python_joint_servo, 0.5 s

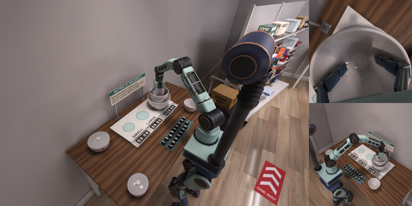R joints 21 49 -8 75 7 56 10, 571 -263 125, -1 -1 -100, -65 -76 1, 121. Torso joints 406. Base. Camera -58 672 944, 46 -63 -62, -81 -59 1
arm.servo_j([0.364, 0.854, -0.142, 1.314, 0.119, 0.985, 0.178])
arm.gripper.move(0.121)
torso.move(0.406)
base.move(0.000, 0.000, 0.000)

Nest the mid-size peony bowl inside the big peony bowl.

arm.servo_j([0.373, 0.919, -0.132, 1.331, 0.130, 0.898, 0.166])
arm.gripper.move(0.133)
